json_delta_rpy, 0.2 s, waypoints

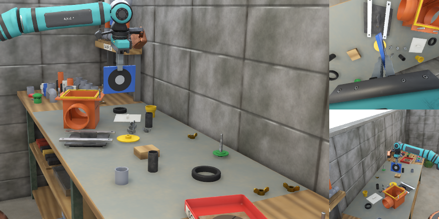R 751 115 319, -3 18 -98, -28 94 18, 7. Camera 780 -1529 547, 9 97 -24, 100 -9 2

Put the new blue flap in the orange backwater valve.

{"arm": {"position": {"x": -46.2, "y": 75.7, "z": 6.9}, "rotation": {"roll": 1.3, "pitch": 0.9, "yaw": -1.0}, "grip": 0.00}}
